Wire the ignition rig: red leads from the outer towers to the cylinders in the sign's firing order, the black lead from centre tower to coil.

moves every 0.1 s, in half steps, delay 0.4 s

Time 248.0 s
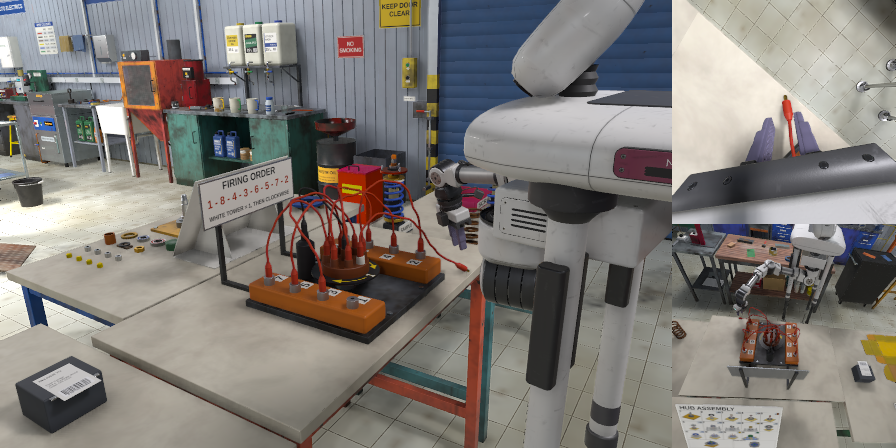C518 R586644628524597509533500406028e615576544

R504528499502500495500
R506548500502500495500
R508556499502502495500e500520504
R508550499500502496500e496516506
R506536498
R504526500
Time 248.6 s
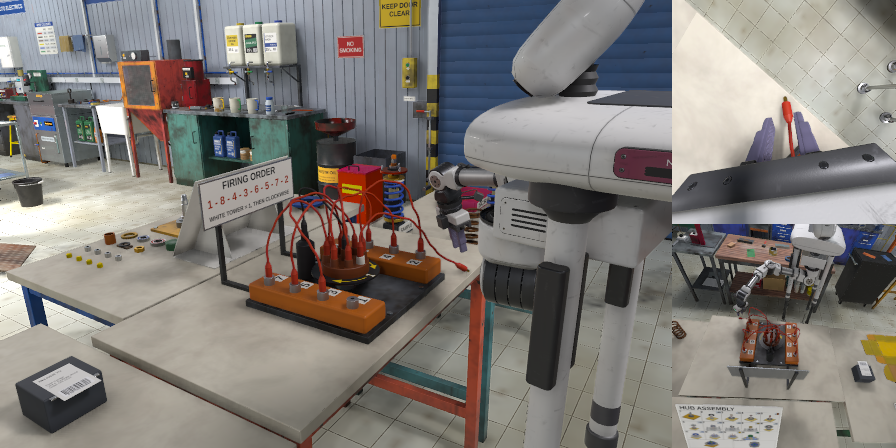C518 R586648628527596510533500406028e615579545

R503522501
R501518502
R500516500
R502510499
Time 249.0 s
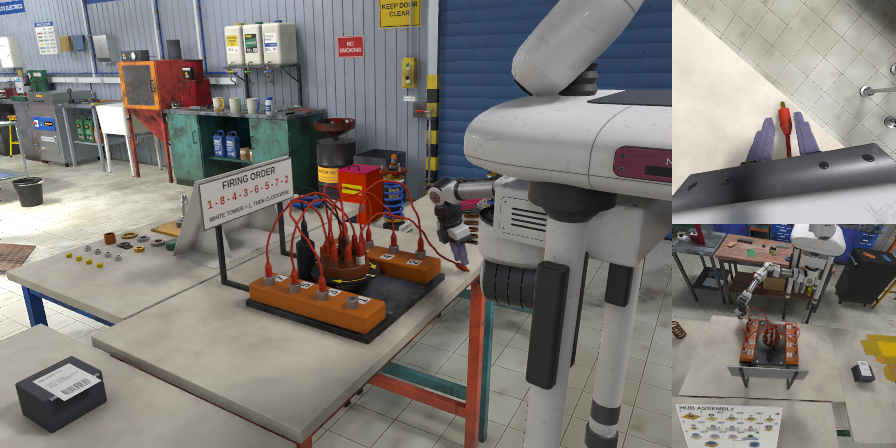C518 R588658628529595510532500405028e615582545

R502506499
hold
hold
R500500500502500499472
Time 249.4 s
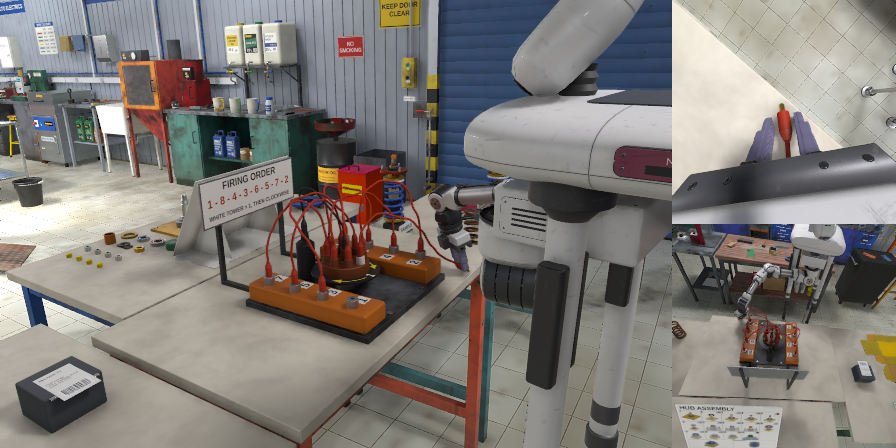C518 R588662628529595510532500405028e615584546

hold
R501500502500500500500
hold
hold
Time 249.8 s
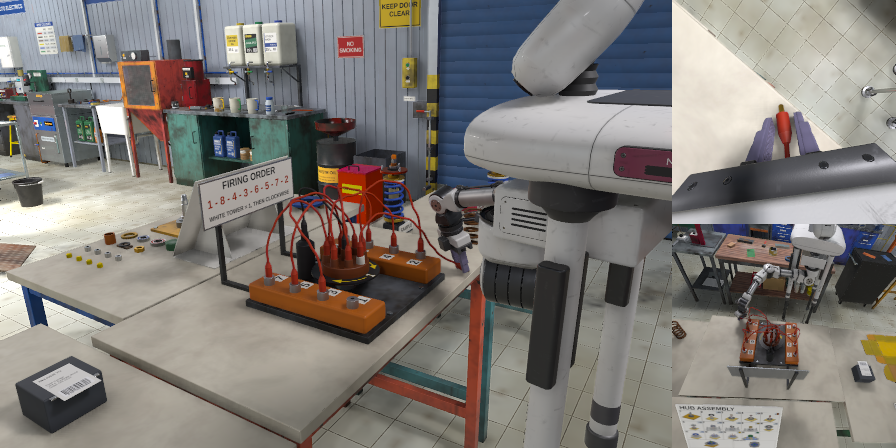C518 R588662628529595510532500405028e615584546

hold
hold
hold
R499476498503502501500
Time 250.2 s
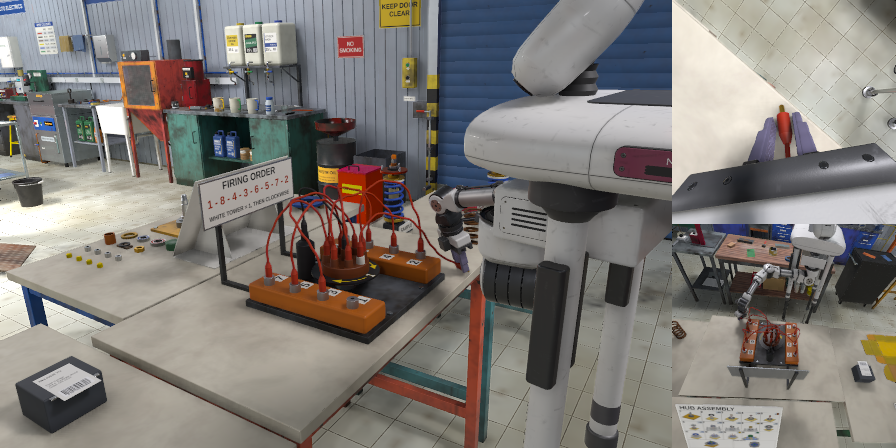C518 R588662628529595510532500405017e615584546

R496454495505508502500
R491438487510520505500e514460486
R482436475514528509500e522452479
R470442462516532513500
R462456452514534514500
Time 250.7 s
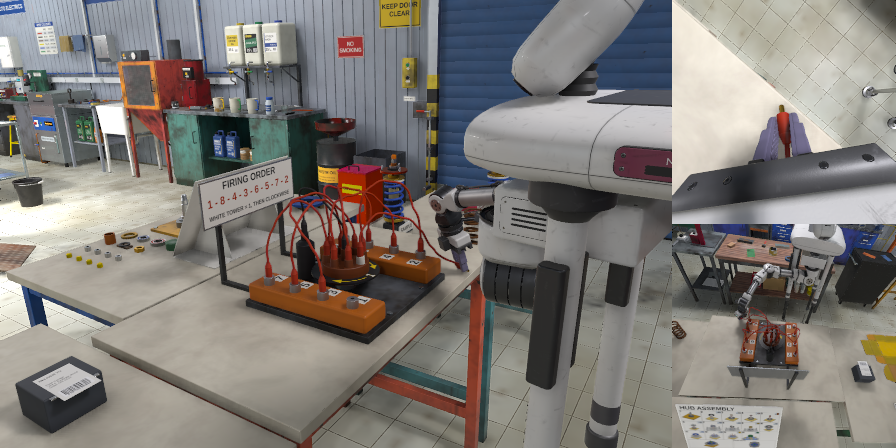C518 R588659628529595511531502405016e616582545

R455468444514534514500
R449474440515534516500e526472473
R448478438515534516500e520472475
R446480437513534517500e515474479
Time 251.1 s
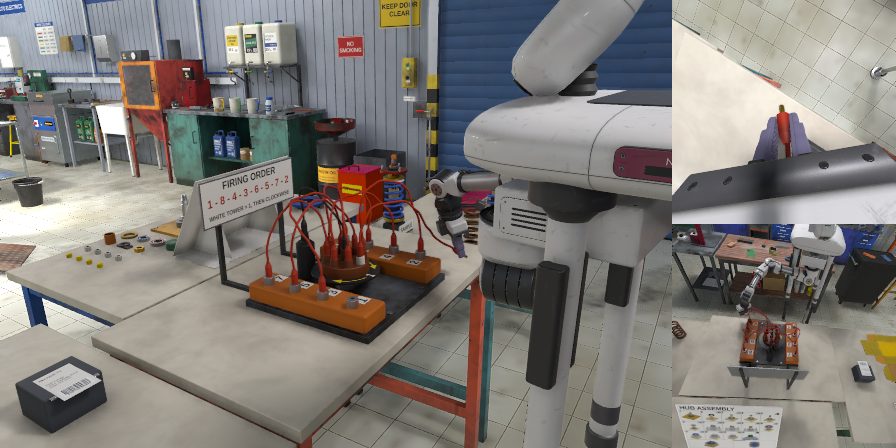C518 R584648623525595515514512402016e620574541

R442482439513532517500e515486483
R440480439513532517500e516510492
R440480439514534514500e509510496
R441480441514536514500e500500500
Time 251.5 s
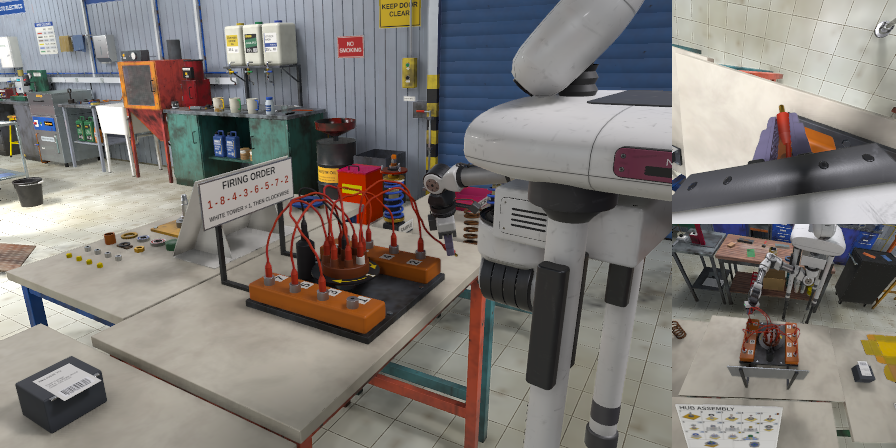C518 R573641609519596522484525404016e626567534

R439482442514534514500e492486501
R440484444513534517500e486484503
R440484444513534517500e487496509
R442486445515534516500e486518518
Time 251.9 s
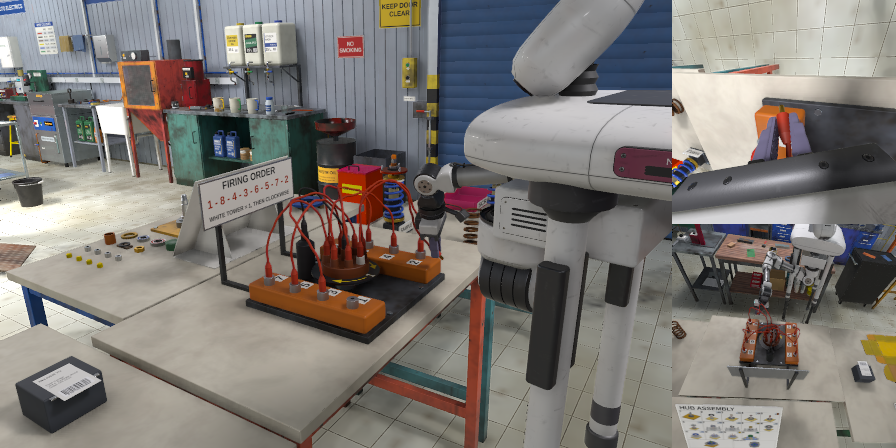C518 R560637596514595528459531414016e628567533

R442488445515534516500e481520522
R442490445513534517500
R442488445513532517500
R442490443515532516500
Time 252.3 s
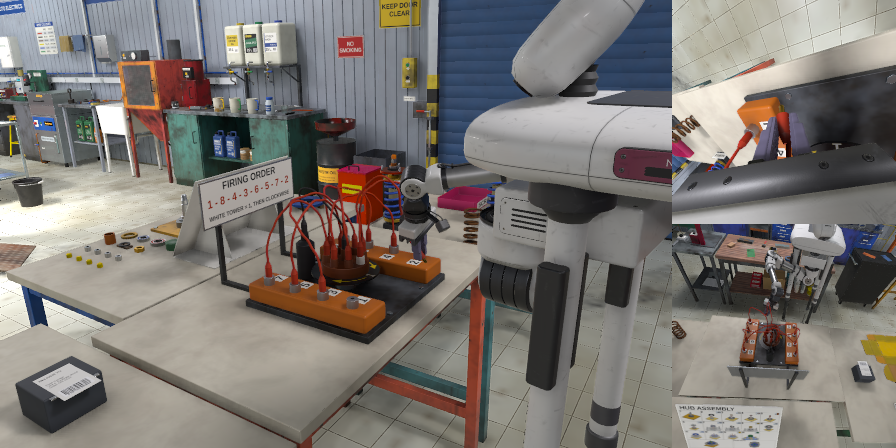C518 R547633584511593535435533431016e625567535

R441490441515534516500e446484527
R440488439513534517500e435482527
R438486438513534517500e427482528
R435486437513534517500e415484529
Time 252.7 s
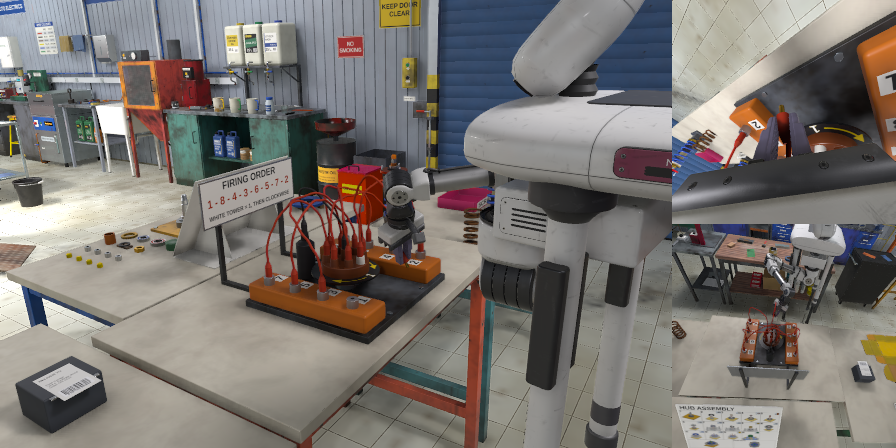C518 R535630572510590542417531453016e618567540

R435488437515534518500e405484526
R438490438515532518500e405486521
R444496449514532518500e410490516
R453502460514532518500e418496510
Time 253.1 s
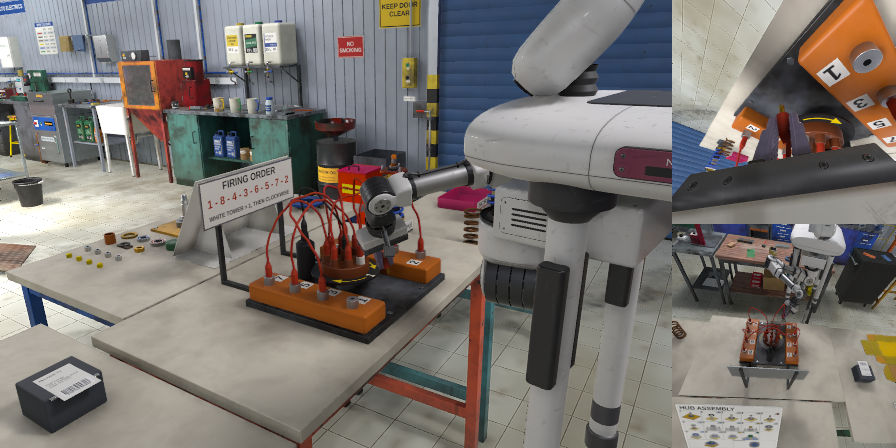C518 R522628559511587549405524478016e602563546

R465512477511528517500e438502507
R477518492510520515500
R491518504507514512500
R497516508505510509500
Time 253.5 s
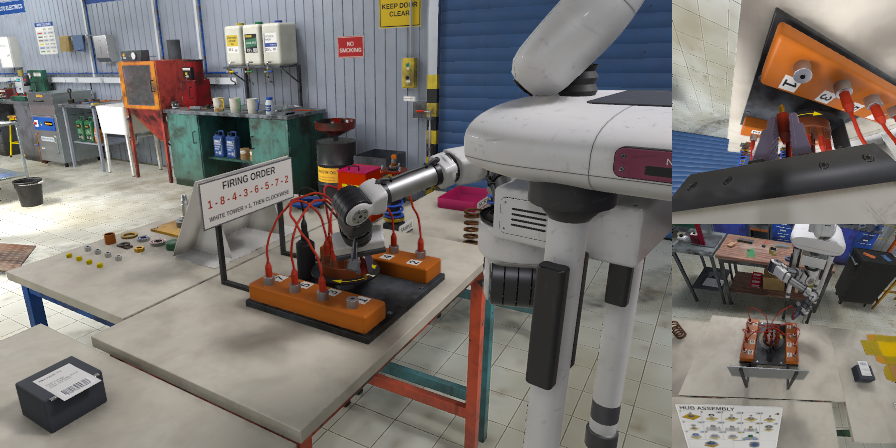C518 R509626548512582555401512503016e582561550

R500510506
R500506504501502502500
R501502502501502502500
hold
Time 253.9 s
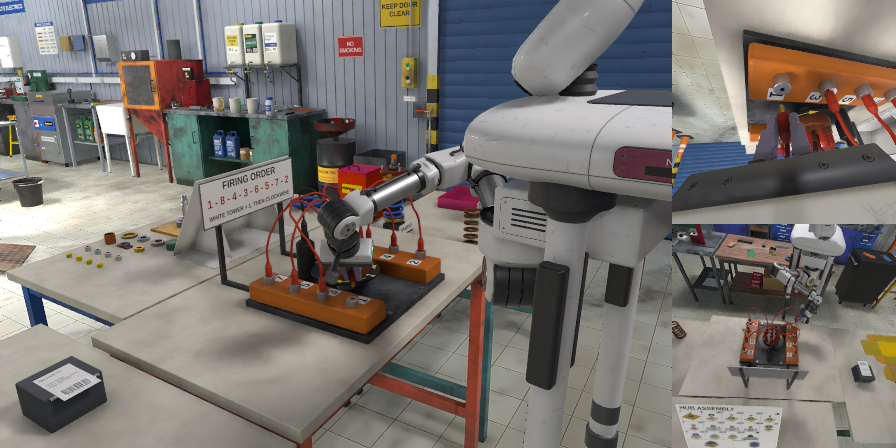C518 R505629546512580559402502518016e577563551

hold
R500500500
hold
hold
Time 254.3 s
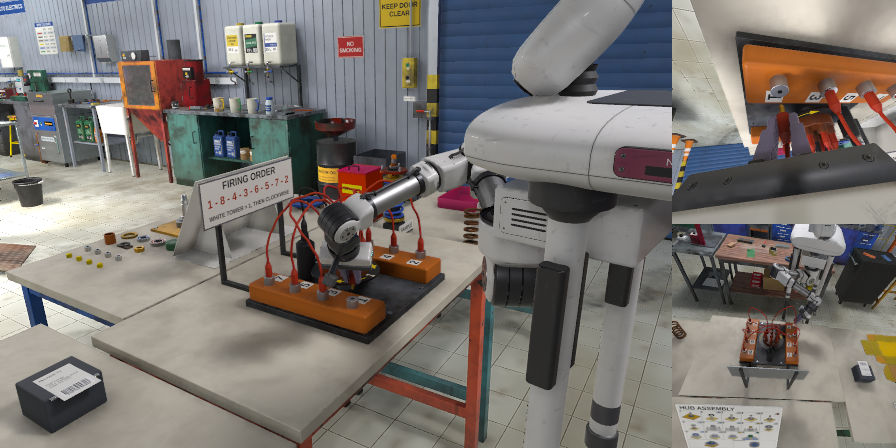C518 R505631547512579560402500520016e577563551

R497510499501500497500
R496520500500500496500
R496524500
R498522501
R500518500
R502514499
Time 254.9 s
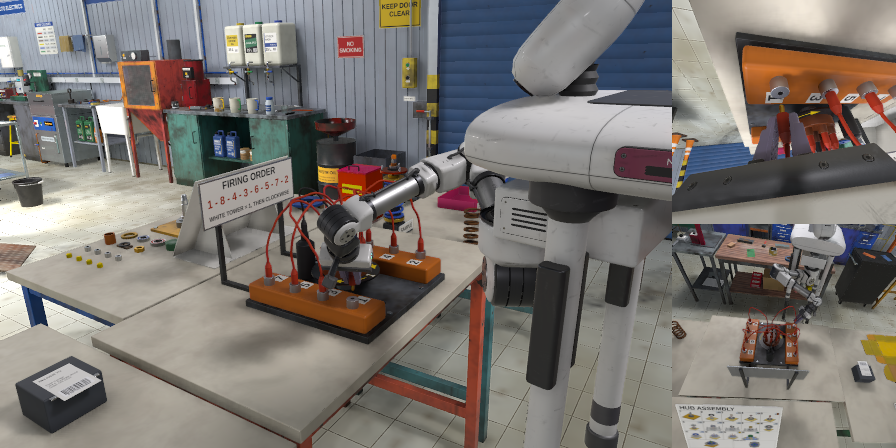C518 R505633547514579560402501520016e575564551

R500514500
R500512500
R500508500
hold
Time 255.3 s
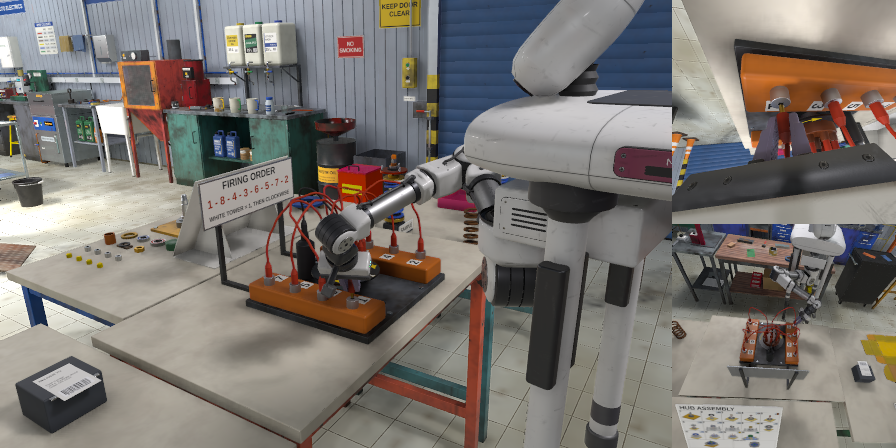C518 R505637547514579560402502520016e574567552

hold
hold
R500510500
R500518500
